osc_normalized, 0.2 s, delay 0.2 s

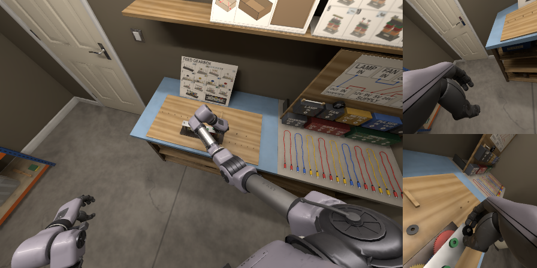R 532 -344 124, 0 0 -100, -49 -87 0, 23, tips 11 26 123, 22 63 125, 5 66 125, -12 41 57, -27 38 53. L 441 389 206, 0 0 -100, -100 0 0, 44, tips 15 -18 124, 23 -76 126, 5 -76 125, -13 -76 122, -34 -77 109. Base. Head -29 62. Camera 216 -32 871, 41 -23 -88, -49 -87 0

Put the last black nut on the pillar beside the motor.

[0.000, 0.000, 0.000, 0.000, 0.000, 0.000, 0.37, 0.000, 0.000, 0.000, 0.000, 0.000, 0.000, 0.000, 0.000, 0.000, 0.001, -0.001, 0.014, 0.000, -0.001, 0.008, 0.000, 0.000, 0.000, 0.000, 0.000, 0.000, 0.08, 0.000, 0.000, 0.000, 0.000, 0.000, 0.000, 0.000, 0.000, 0.000, 0.000, 0.000, 0.000, 0.000, 0.000, 0.000, 0.000, 0.000, 0.000, 0.000, 0.000]
